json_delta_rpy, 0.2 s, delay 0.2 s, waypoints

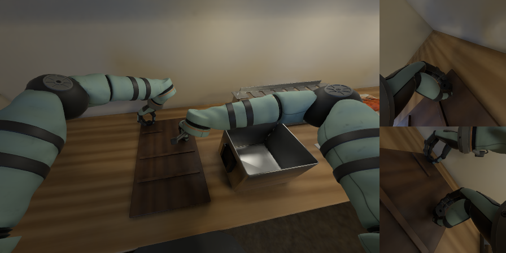R 500 21 912, 0 0 -100, 94 35 0, 21, tips 13 23 104, 20 57 106, 5 56 105. L 588 195 913, 0 0 -100, 15 -99 0, 21, tips 13 -23 104, 20 -56 105, 5 -56 105. Base. Head 0 38. Camera 162 0 1342, 68 0 -73, 0 -100 0

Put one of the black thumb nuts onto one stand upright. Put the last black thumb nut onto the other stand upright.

{"right": {"position": {"x": 10.0, "y": -40.0, "z": 60.0}, "rotation": {"roll": -1.8, "pitch": -2.7, "yaw": -4.2}, "grip": 0.07, "thumb": {"thumb_x": 1.0, "thumb_y": 12.9, "thumb_z": -3.5}, "index": {"index_x": -1.1, "index_y": -6.9, "index_z": -2.0}, "middle": {"middle_x": 0.0, "middle_y": -4.5, "middle_z": -2.0}}, "left": {"position": {"x": -20.0, "y": 0.0, "z": 70.0}, "rotation": {"roll": -0.9, "pitch": -6.1, "yaw": 3.1}, "grip": 0.07, "thumb": {"thumb_x": 1.0, "thumb_y": -14.3, "thumb_z": -4.2}, "index": {"index_x": -1.1, "index_y": 7.4, "index_z": -1.9}, "middle": {"middle_x": -0.2, "middle_y": 7.8, "middle_z": -3.1}}, "base": {"forward": -0.1, "left": 0.0, "turn_left": 0.0}}
